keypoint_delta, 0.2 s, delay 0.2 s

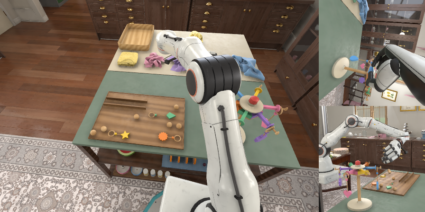R 254 531 549, 44 56 -70, 86 -4 51, 9, tips 24 45 154, 25 89 157, 9 61 106, -14 57 94, -30 56 85. Base. Camera 1587, 0 79 61, 100 0 0

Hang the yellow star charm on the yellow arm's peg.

R390535454512517518514518532t500500500i500500500m500500500r500500500l500500500 B500500500
